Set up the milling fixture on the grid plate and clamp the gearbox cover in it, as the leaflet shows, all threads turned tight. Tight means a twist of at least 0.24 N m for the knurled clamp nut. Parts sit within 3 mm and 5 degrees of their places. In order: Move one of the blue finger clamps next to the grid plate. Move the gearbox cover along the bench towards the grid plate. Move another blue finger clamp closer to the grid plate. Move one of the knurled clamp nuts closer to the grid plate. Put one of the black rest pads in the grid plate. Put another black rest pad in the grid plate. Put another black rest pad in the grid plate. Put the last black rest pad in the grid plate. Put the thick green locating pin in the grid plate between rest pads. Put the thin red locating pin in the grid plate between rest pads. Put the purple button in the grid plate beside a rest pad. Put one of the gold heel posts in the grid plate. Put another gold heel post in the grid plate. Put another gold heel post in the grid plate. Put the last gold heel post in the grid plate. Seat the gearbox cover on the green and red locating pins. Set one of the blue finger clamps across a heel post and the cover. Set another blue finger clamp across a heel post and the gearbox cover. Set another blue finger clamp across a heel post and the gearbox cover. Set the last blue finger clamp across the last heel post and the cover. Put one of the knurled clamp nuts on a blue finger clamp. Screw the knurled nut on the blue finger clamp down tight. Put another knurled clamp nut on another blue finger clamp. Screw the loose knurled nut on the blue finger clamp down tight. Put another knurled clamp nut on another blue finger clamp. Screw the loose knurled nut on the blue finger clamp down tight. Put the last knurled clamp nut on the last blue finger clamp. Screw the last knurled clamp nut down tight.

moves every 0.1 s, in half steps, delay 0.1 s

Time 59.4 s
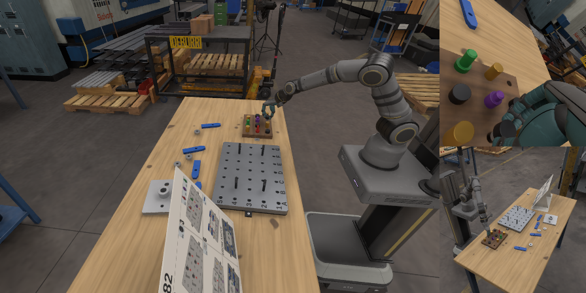C538 R561640498500600500431500573017t513522604i517552605m504551605e629559429

R477432394499472499500t501510498i500493498m500497499
R474454376499472499500t501512498i500492498e546474458
R471476367499472499500t501512497e539482459
R470490363500470500500
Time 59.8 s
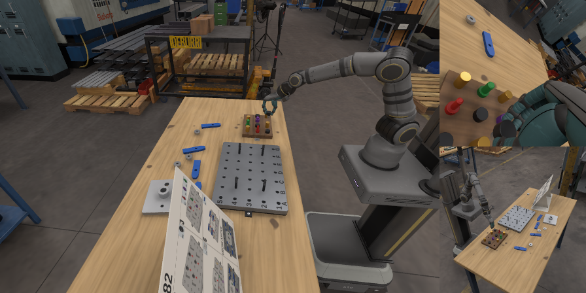C538 R558628483500600500421500562017t513522604i518552605m504551605e638554423

R469498361499470501500m500496498
R469500361499470501500
R469500361499472499500
R470500363499472499500
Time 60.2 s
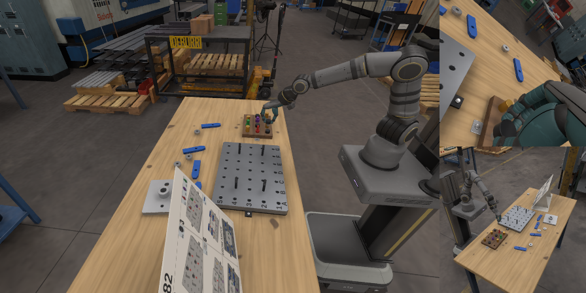C538 R553627460500600500412500547017t513522604i518552606m503551605e643552418

R471500361500472500500
R471500361499472501500
R470500363499470501500
R470502363500470500500
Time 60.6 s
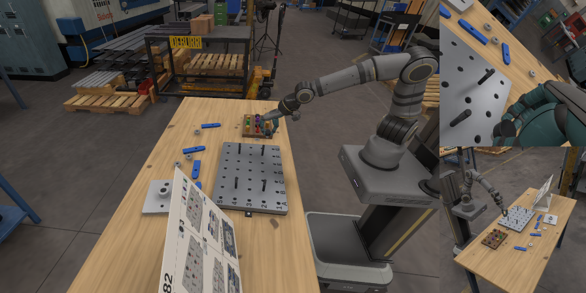C538 R548627436500600500405500532017t513522604i518552606m503551605e645551414

R469504361500470500500
R470510363500472500500
R471522364497472500500
R472538374497472500500
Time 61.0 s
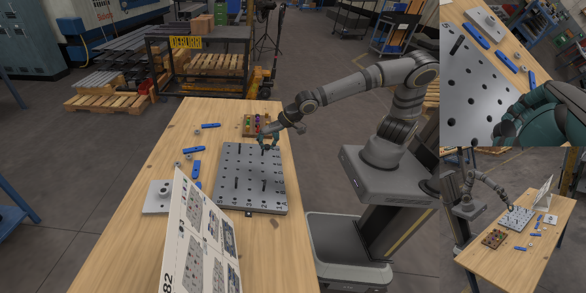C538 R542628410500600501401500514017t513522604i518552606m503551605e641554407

R478554398497474500500i499491497m500497499
R484564428500478500500
R492562461500484500500
R497552481
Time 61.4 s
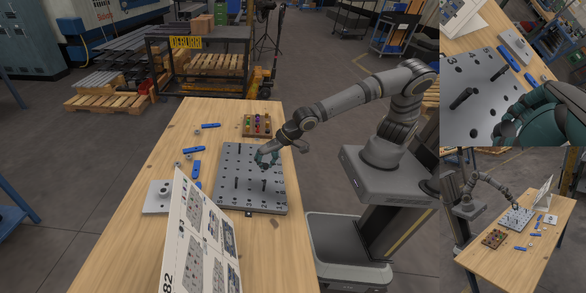C538 R539636395500600500400500501017t513522604i518552606m503551605e637557403

R499534496t501510497i500492497m500498499
R500516500499498501500t501508499i500493498
hold
Rt501508498
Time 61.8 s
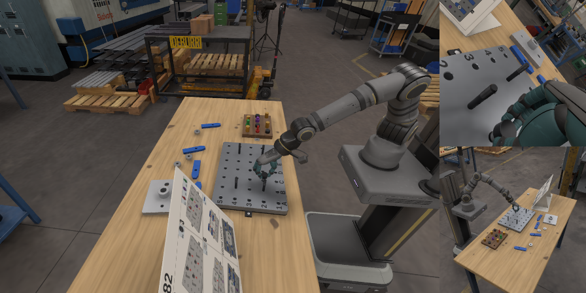C538 R538643392500600500400500497017t513522604i518552605m503552605e634560403

Rt501509498i499494498m500499500
hold
hold
hold
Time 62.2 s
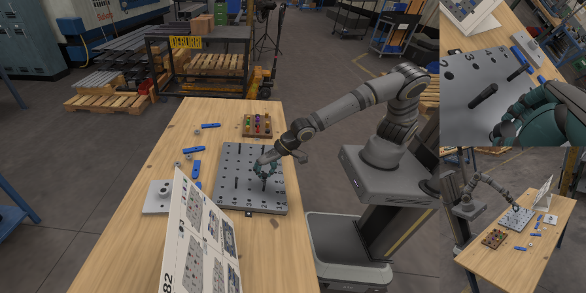C538 R538643392500600500400500496017t512522604i518552606m503552605e634559403

R500498503
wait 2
R500498503
R498498504
R498502504
R498506504
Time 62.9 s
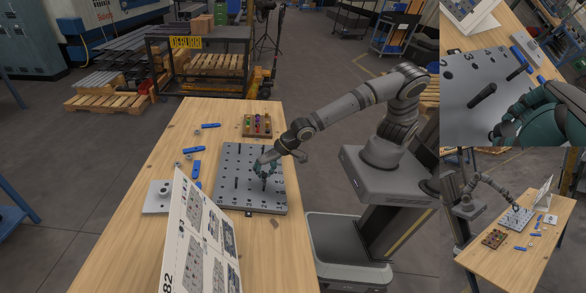C538 R538643392500600500400500496017t513522604i518552606m503552606e634559403

R500510503
R500512503
R501514501
R501516501
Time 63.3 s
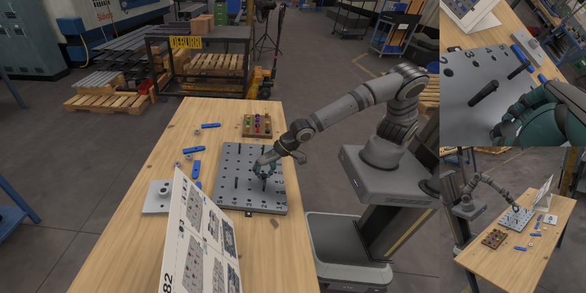C538 R538645393500600500400500496017t513522604i518552606m503552606e633560403

R501516501
R500514503
R500512503t500504499i500496499m500499500
Rt500499500i500499500m500499500
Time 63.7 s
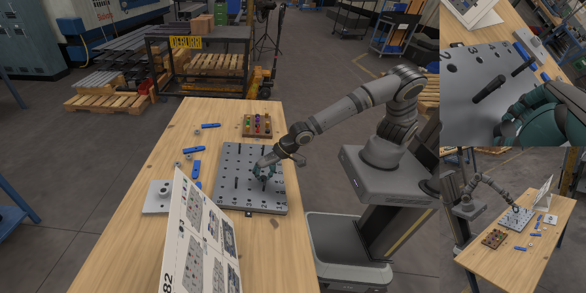C538 R538647392500600500400500496017t513522604i518552606m503552606e632561403

Ri500501500m500501500
Rt500498500i500502500m500502500
Rt500498500i500502500m500503500
Rt500497500i500503500m500504500
Rt500494500i500510500m500511500
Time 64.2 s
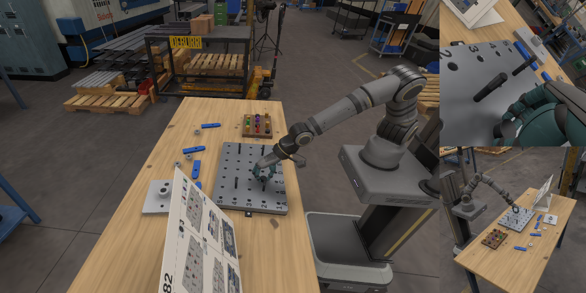C538 R538648393500600500400500496021t512520605i518554606m503553606e632561403

Rt500496500i499511499m501512499
Rt500498500i499511499m501511499
Ri500505499m501503499
Ri500499500m500498500
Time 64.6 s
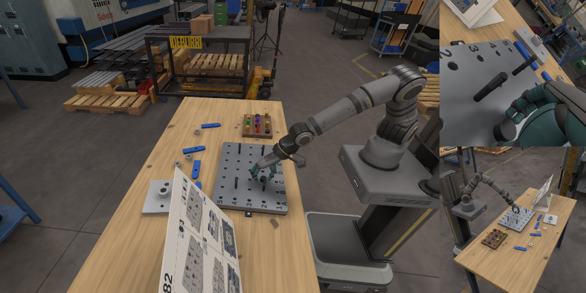C538 R538648393500600500400500496038t512516605i517566605m504566605e632561403

hold
Ri500497501
Rt501501500
hold
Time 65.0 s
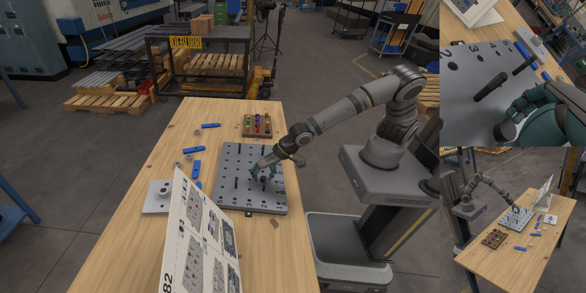C538 R538648393500600500400500496035t512515605i517564605m503563605e632561403

hold
R500480503i500499500
R501460507e517488498
R506434530500502500500
R514424557500504500500
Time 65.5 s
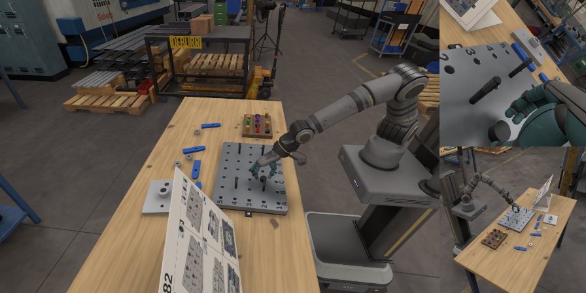C538 R538644393500600500400500496034t513516605i517563606m503563605e633560403

R522426590500506500500
R528438615500508500500
R532452630500508500500
R532462636500508500500
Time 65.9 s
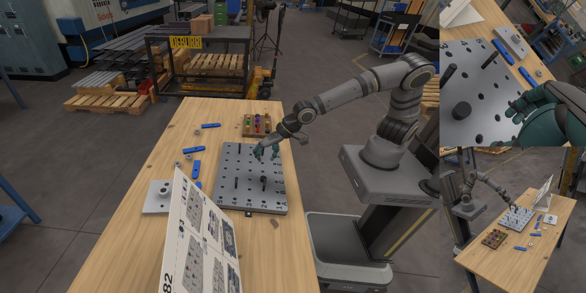C538 R542632408499600500400499500034t513516605i517563606m503563605e639554409

R531468639499508499500
R533472640500506497500
R533474640501506499500
R534476639501506499500
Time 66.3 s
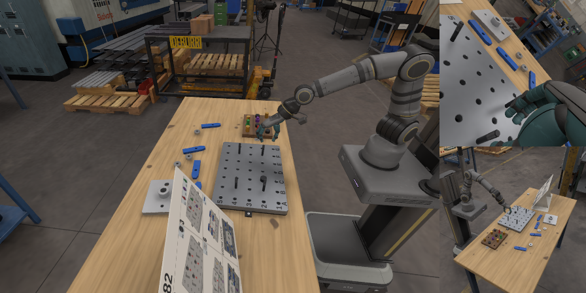C538 R547627431500600499400500504034t513516605i517563606m503563605e644551418

R534478639500508500500
R534486639500508500500
R533504638500508500500
R530528632500508500500
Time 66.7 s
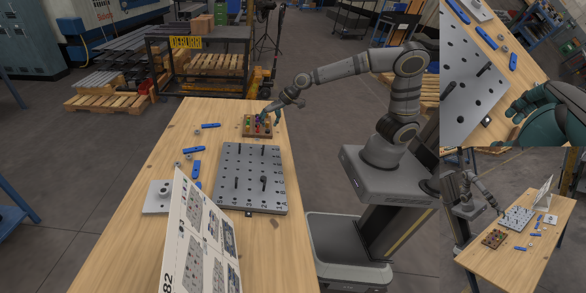C538 R553624454500600500400500508034t513516605i517563606m503563605e646550424

R526564612
R520590587500506500500
R514600557501506499500
R508592533e459524521
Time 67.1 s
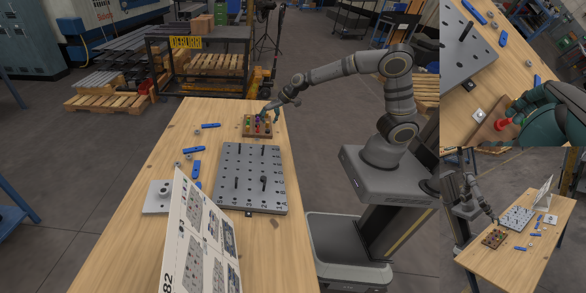C538 R557634472500600499401500512034t513516605i517563606m503563605e641552430

R505576514500504500500
R501558504
R500534503
R500516500
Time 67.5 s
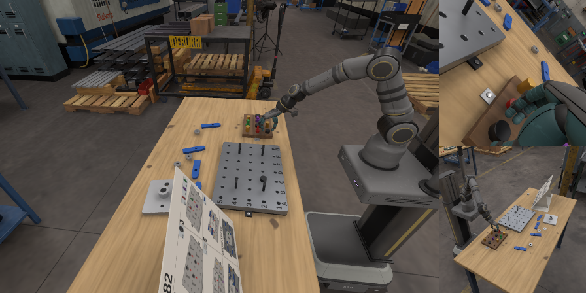C538 R558647474500600499401500514034t513516605i517563606m503563605e635556433

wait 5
R499500499
hold
hold
R499500499
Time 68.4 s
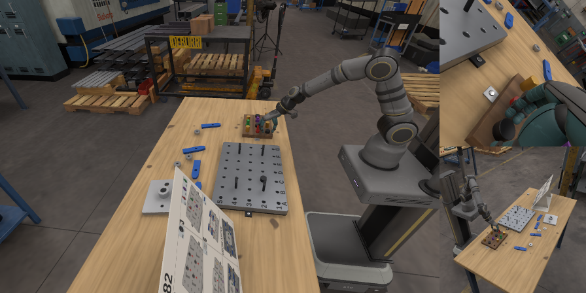C538 R558648474500600499401500514034t513516605i517563606m503563605e634557434

R499500496t500503500i500496500m500498501
Rt500505500i500493500m500496501
Rm500495500
Rt500504500i500493500m500494500
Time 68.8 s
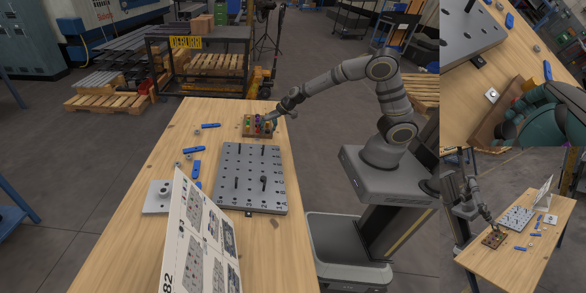C538 R558648474500600499401500514027t513519605i517558606m503561606e634556433

Rt500504500i500493500m500494500
Rt499504500i500493500m500495500
Rt499500500i500498500m500494500
Ri500499499m500494500
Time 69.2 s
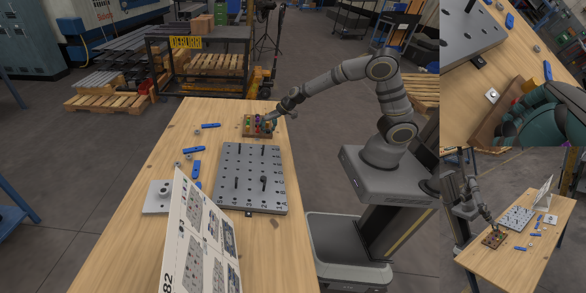C538 R558648474500600499401500514019t513522605i518552606m503554606e634556433

Rt500504499i500494498m500499499
Rt501509498i500491498m500499498
Rt501513497i500489497m500497498
Ri499491497
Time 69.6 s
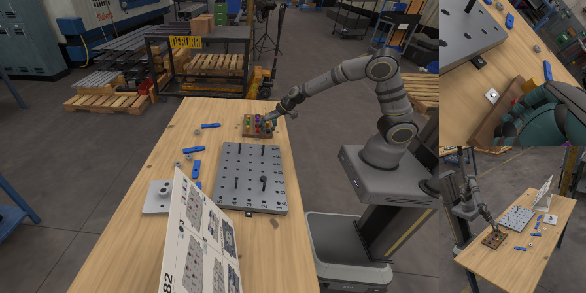C538 R558648474500600499401500514018t513522605i518551606m503553605e634556433

R501496501t501510498
R501482501i499493498
R500462500
R497436494501498501500
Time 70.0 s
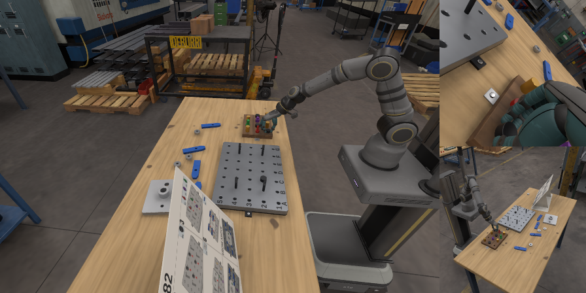C538 R558647474500600499401500514016t513523605i518551606m503553606e635556433

R494416481501496501500
R485408451500494500500
R477410421501492499500t501511497i499492497
R470426395501492499500t501513497i499491497m501496498
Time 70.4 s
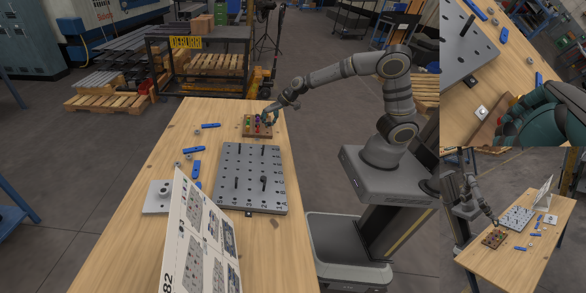C538 R556634469500600500401500512016t513523605i518550606m503553606e640553430

R465444378500490500500t501513496
R463462369499490499500
R461474365499490499500
R461488362500492500500m500495498
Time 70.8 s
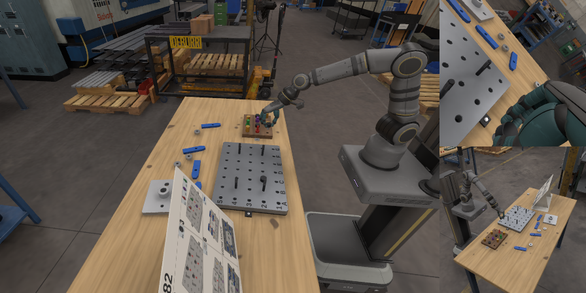C538 R551625449500600500400500506016t513523604i518550606m504553605e645551424

R461502362499492501500
R463530369499490501500
R468556384499490501500
R476576414500492500500
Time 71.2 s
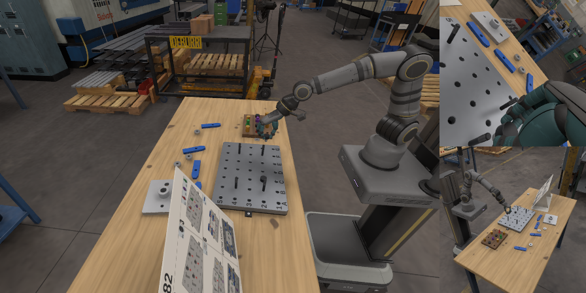C538 R545626426500600500400500501016t513523604i518550606m503553605e644551419

R486584445500494500500
R493576474
R496560490499496501500
R499536499
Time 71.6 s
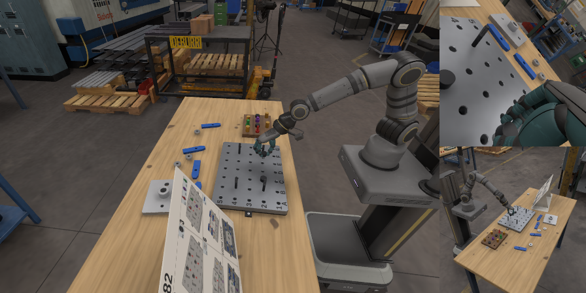C538 R542639417500600500400500498016t513523604i518550606m503553605e637554415

hold
hold
hold
hold
hold
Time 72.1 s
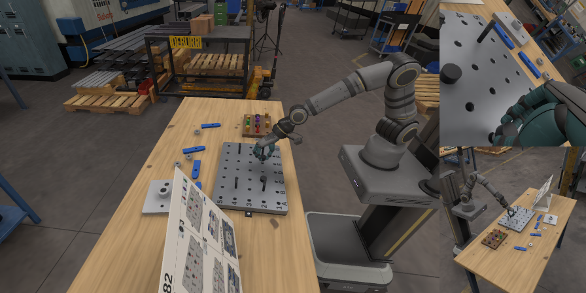C538 R542642417500600500400500497016t513523604i518550606m503553605e635555416

hold
R500498503
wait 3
R501500501
R501500499
R502500496
R502504496
R501508499
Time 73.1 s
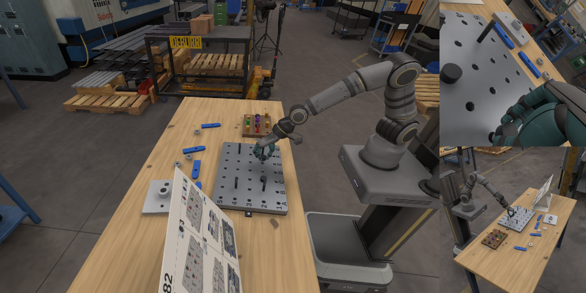C538 R542643416500600500400500497016t513523604i518550606m503553605e635555416

R501512501
R501514501
R500514503
R501516501
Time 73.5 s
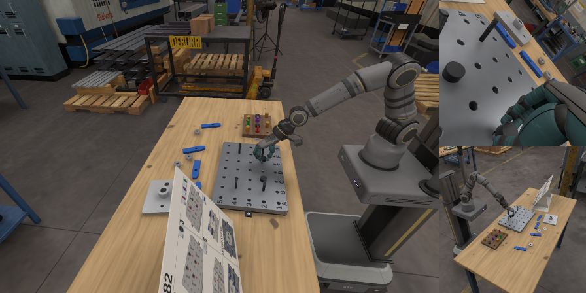C538 R542644416499600500400499497016t513523604i518550606m503553605e635556416

R500516500
R500514500t501509498i500493498m500496499
R501510501t500503499i500498499m500499499
Rt500499500i500501500m500501500
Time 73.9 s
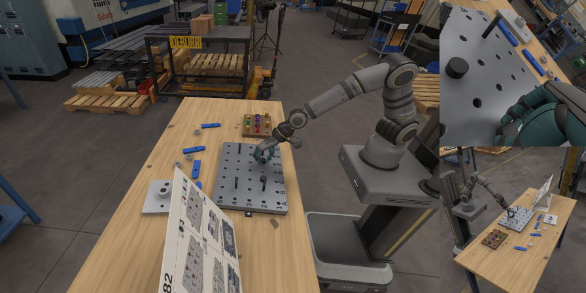C538 R542647416500600500400500497016t513523604i518550606m503554605e633557416

Rt500499500m500501500
Rt500498500i499502500m500502500
Rt500497500i500502500m500502500
Rt500494500i500507499m500505500
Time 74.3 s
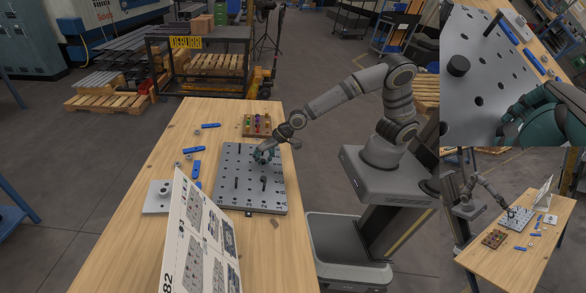C538 R542647416500600500400500497020t512522604i518553606m503556605e633557416

Rt500493500i500513499m500507500
Rt500496500i500511499m500505500
Ri500505500
hold
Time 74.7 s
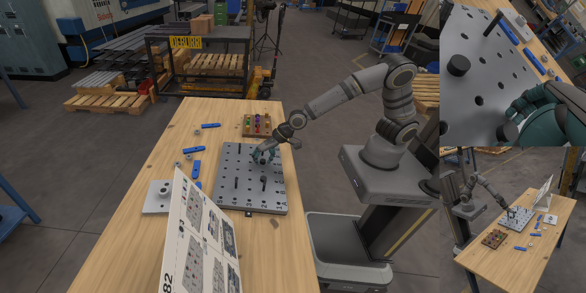C538 R542648416500600500400500497035t512516604i518564605m503562605e633557416

Ri500498500
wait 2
R499480501501504499500
R498460507501508499500e518492478
R500434527500518500500e530486473
R503420551500528500500e535484479
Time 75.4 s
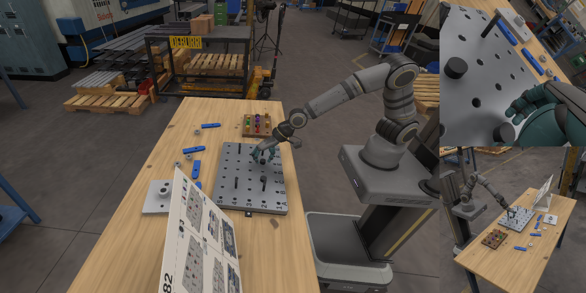C538 R542645416500600500400500498034t512516604i518563605m503562605e634556415

R506422584500538500500
R507434609500544500500
R509454629500548500500
R510468636500548500500
